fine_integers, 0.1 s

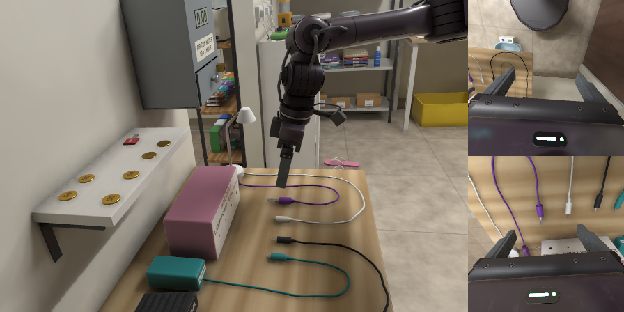R 544 -360 104, 21 0 -98, 0 100 0, 110. L 298 76 362, 0 0 -100, 0 100 0, 110. Base. Camera 467 348 489, 23 -87 -44, -97 -21 -10
54437,-36028,10409,-10,29292,7,11000,29762,7620,36167,-8,-31393,-35,11000,0,0,0

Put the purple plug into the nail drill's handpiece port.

54461,-36040,10195,-8,29293,8,7000,29784,7622,36164,-8,-31389,-26,11000,-2,-1,-2
